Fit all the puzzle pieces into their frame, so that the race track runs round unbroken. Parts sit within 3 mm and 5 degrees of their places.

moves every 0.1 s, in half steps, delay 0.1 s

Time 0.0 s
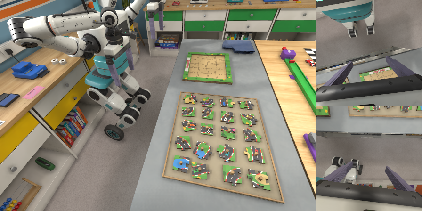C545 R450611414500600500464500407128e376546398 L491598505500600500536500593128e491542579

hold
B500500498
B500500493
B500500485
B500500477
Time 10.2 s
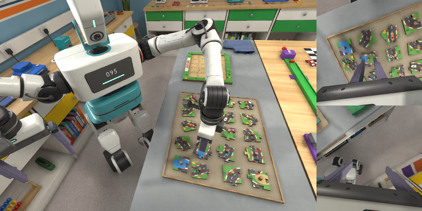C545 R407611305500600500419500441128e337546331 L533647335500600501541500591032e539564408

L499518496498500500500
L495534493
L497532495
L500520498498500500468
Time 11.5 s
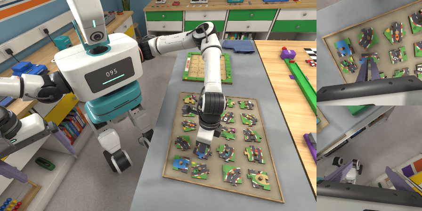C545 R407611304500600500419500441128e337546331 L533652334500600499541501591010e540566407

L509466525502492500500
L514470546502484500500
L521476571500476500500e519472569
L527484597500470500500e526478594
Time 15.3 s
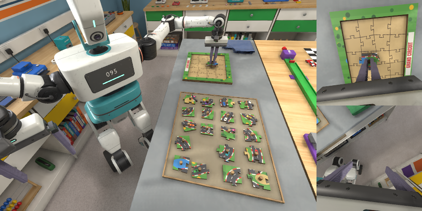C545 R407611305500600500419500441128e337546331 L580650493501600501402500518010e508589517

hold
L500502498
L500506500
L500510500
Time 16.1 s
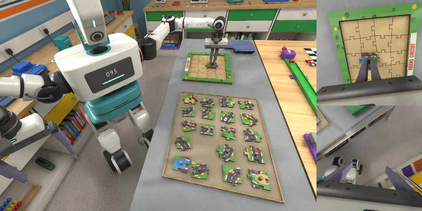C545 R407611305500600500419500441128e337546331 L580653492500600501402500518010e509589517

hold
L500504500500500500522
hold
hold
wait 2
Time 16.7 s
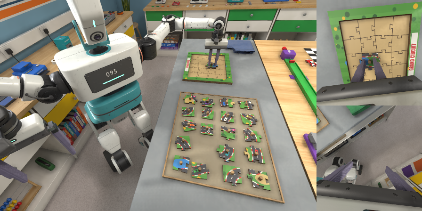C545 R407611304500600500419500441128e337546331 L580653492501600501402501518029e509589517

hold
L498494502
L498482500
L499470490498500500500
L497468475e511500495
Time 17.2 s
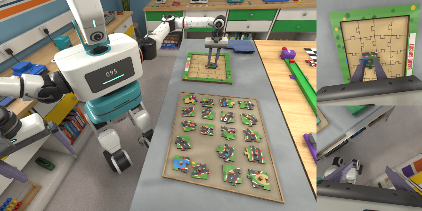C545 R407611305500600500419500441128e337546331 L580651492501600500402501517032e509589517

L496474455e517502492
L494480428e524502489
L491484406e535498482
L491490388e548500474
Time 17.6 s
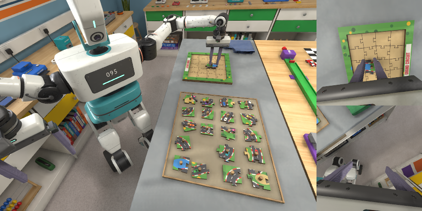C545 R407611305500600500419500441128e337546331 L579645479501600500402501518032e512589515

L490496380500500502500e557506467
L488498379
L488500379
L488500377
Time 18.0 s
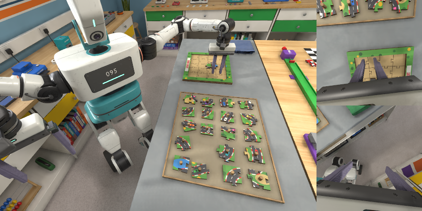C545 R407611305500600500419500441128e337545331 L576644453500600501402500517032e524589508

L488500377
L488500379
L488500379
L488500379
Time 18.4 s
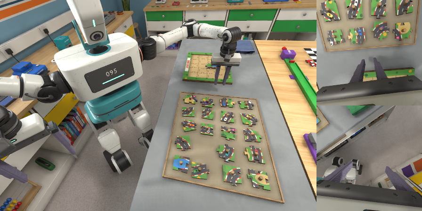C545 R407611305500600500419500441128e337545331 L574644429500600500402500517032e539590493

L490500380
L490500380
L488502379
L488500377
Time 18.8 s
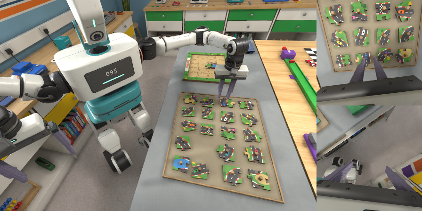C545 R407611305500600500419500441128e337545331 L571644398499600501402499517032e551593471

L488500377e521498390
L490500380
L491500388
L491506402
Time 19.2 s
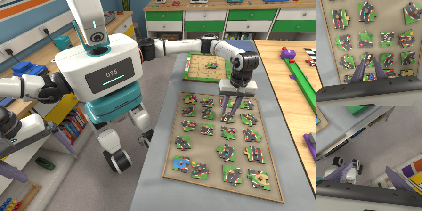C545 R407611304500600500419500442128e337546331 L568644371499600501402499517032e556593446

L494510425
L495510447
L496510467
L500508484
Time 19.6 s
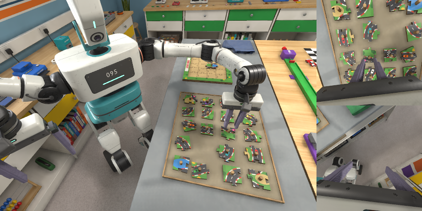C545 R407611304500600500419500441128e337546331 L567645357500600500402499517032e554593429

L501504494
hold
hold
hold
L500516500
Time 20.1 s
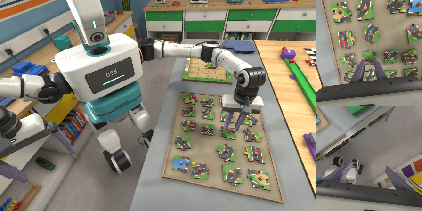C545 R407611305500600500419500441128e337546331 L566647354500600500402500517032e553594427

L500532500
L500532500
L500520500500500500468
L500510500
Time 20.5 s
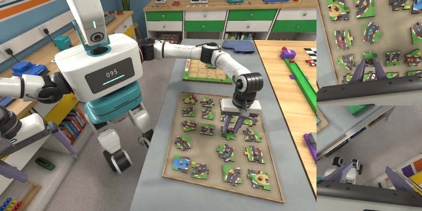C545 R407611305500600500419500441128e337546331 L566652354500600500402500518032e553596427

hold
hold
hold
hold
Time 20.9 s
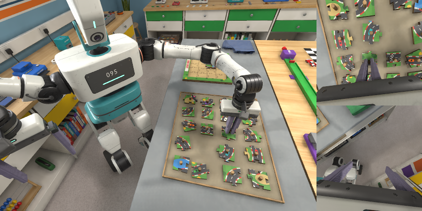C545 R407611305500600500419500441128e337546331 L566653354500600500402500518011e553596428

L500496500
L500484500
L500472502500498500500
L501466510500492500500
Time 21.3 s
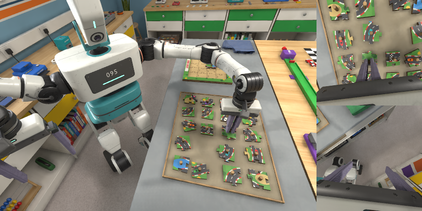C545 R407611305500600500419500441128e337546331 L566651354500600500402500517010e553596427

L502466527500484500500
L505470551500470500500
L508476574500456500500
L511484598500440500500
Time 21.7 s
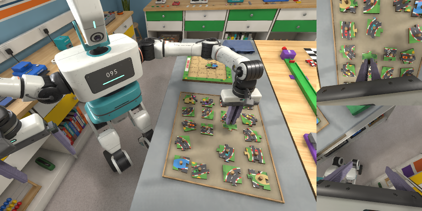C545 R407611304500600500419500441128e337546331 L567644363501600500400501499010e555593433

L512492617502430502500
L513496625502426502500
L513498625502424500500
L513500625502424500500
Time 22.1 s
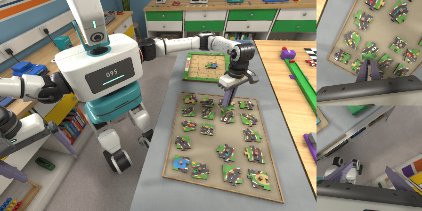C545 R407611305500600500419500441128e337546331 L570642385501600499411500454010e555594457

L514500623500424502500
L514500623500424502500
L514502623502424502500
L516500623502424500500
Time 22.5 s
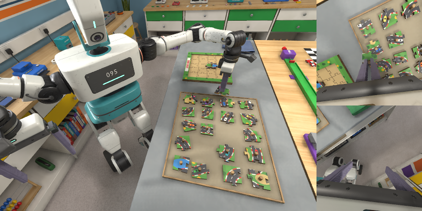C545 R407611305500600500419500441128e337546331 L573642416500600499458500409010e547592482

L514500623502424500500
L514500623502424500500
L516500623502426500500
L513500625502426500500e438494554
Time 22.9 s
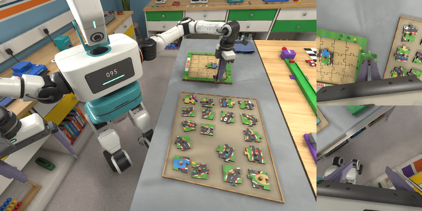C545 R407611305500600500419500441128e337546331 L577642444500600500517500401010e533589500

L513500625500424500500e441502547
L514500623500424500500
L514500623502426500500
L514500623502426500500
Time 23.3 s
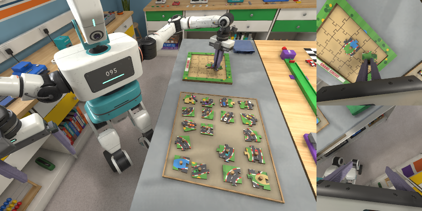C545 R407611305500600500419500441128e336545331 L580642472500600499569500427010e519589511

L514500621502426500500e465496518
L514504609502434500500e476498511
L512508590502446498500e483498508
L507514568502460498500e491500505
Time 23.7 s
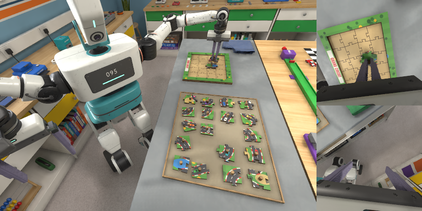C545 R407611305500600500419500442128e337546331 L582642495499600499595501468010e512587515

L504520545502472500500e498504502
L505522525502484500500
L503522510
L500518502500498500500
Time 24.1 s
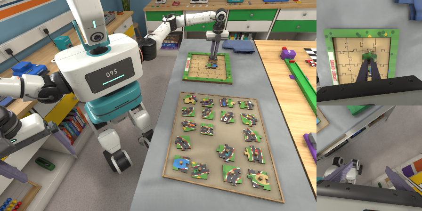C545 R407611305500600500419500441128e337546331 L584647506499600500600501491010e510588516

L500514500
hold
hold
hold
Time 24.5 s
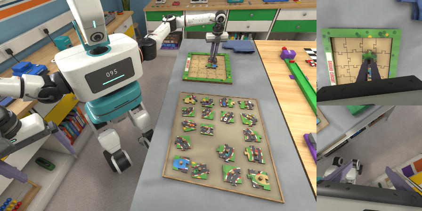C545 R407611305500600500419500441128e337546331 L584649507499600500600501492010e510588516

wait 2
L498500502500502500500
L496502501500504500500
L498506502
L500510500
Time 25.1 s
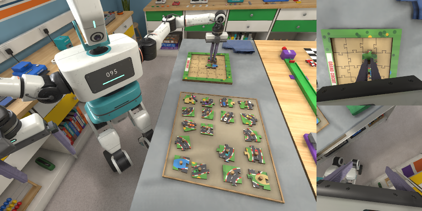C545 R407611305500600500419500441128e337546331 L583650507499600500600501491010e510588516

L500514500
L500514500
L500510500
hold
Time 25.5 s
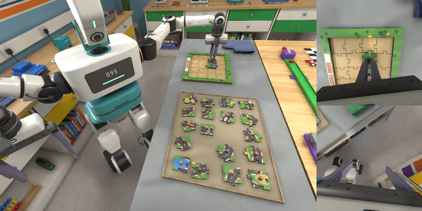C545 R407611305500600500419500441128e337546331 L583652507499600500600501490010e509589516

L500502500
L500502500500500500500
L500502500500500500522
hold
hold
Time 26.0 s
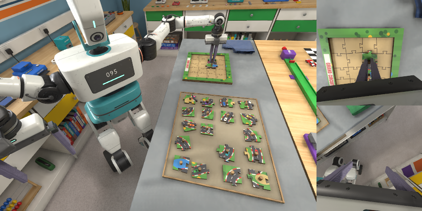C545 R407611304500600500419500441128e337546331 L583653507500600500600500490010e509589516

hold
hold
hold
L500498500
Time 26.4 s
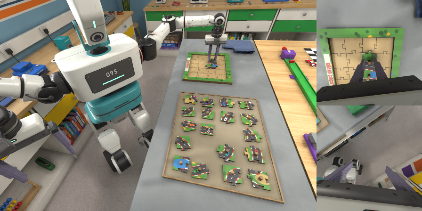C545 R407611305500600500419500441128e337546331 L583653507500600500600500490032e509589516

L502486500
L500474498
L500470484500502500500
L501472464500504500500
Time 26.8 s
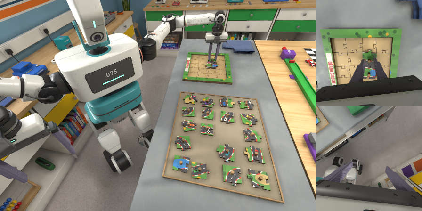C545 R407611305500600500419500441128e337546331 L583649506500600500600500490032e509588516

L503478436500506500500e513502494
L504484414500508500500e528506488
L504488394500510500500e539504481
L506492378500512500500e544500476
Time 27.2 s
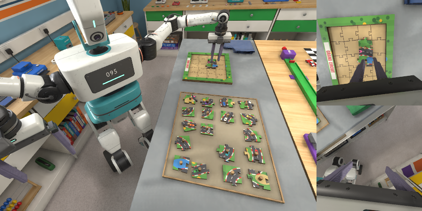C545 R407611305500600500419500441128e337546331 L584645493500600500599500486032e513588515

L505496374500512500500e555502467
L505500374500512502500e558506461
L505500374498512500500e561504454
L505500374498512500500e564508446
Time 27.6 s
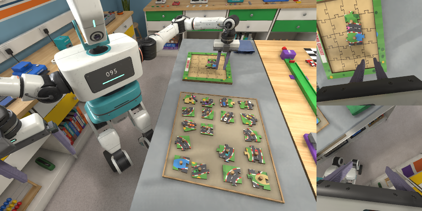C545 R407611305500600500419500441128e337546331 L585644462500600501597500476032e524588507

L505500374498512500500
L505500374498512500500
L505500374500512500500
L505500374500512500500
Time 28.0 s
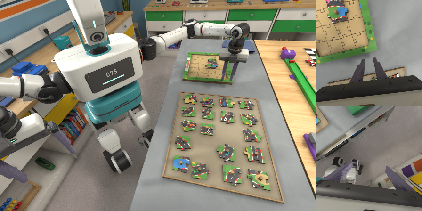C545 R407611305500600500419500441128e337546331 L586643437500600500595500468032e539590493

L505502374498512500500
L505502374498512500500e545506403
L507500374498512500500e538502396
L507498374498512500500e529502391
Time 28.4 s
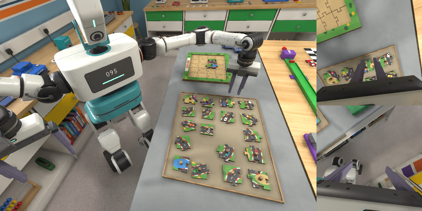C545 R407611305500600500419500441128e337545331 L587644409500600501591501459032e551593472

L505500374500512498500
L505500374500512498500
L507500374498512498500
L506502378498512498500
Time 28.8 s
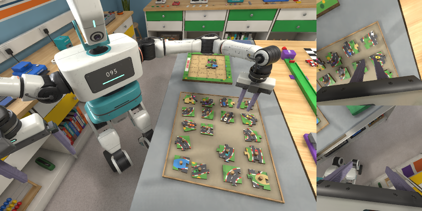C545 R407611305500600500419500441128e337546331 L588643380499600501587501451032e556593445

L505504390498512498500
L504506408498510498500
L505510434498506498500
L504512456498504498500
